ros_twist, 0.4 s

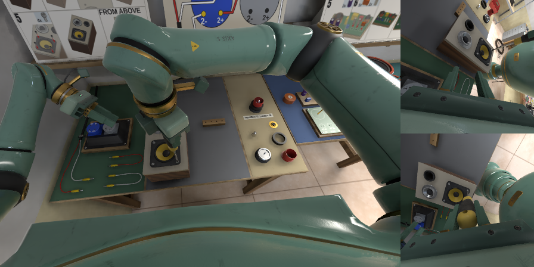R 311 52 274, 0 -1 -100, -80 -60 0, 31. L 445 267 186, -25 -70 -67, -83 -20 52, 40. Base. Head -5 59. Camera 126 -5 598, 51 -4 -86, -9 -100 0

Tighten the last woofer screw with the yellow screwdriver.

right_twist: {linear: {x: -0.006, y: -0.002, z: 0.000}, angular: {x: 0.01, y: 0.00, z: -0.63}}
right_gripper: {position: 0.001}
left_twist: {linear: {x: 0.000, y: 0.000, z: 0.000}, angular: {x: 0.00, y: 0.00, z: 0.00}}
left_gripper: {position: 0.040}
cmd_vel: {linear: {x: 0.000, y: 0.000}, angular: {z: 0.000}}
head: {pan: 0.00, tilt: 0.00}
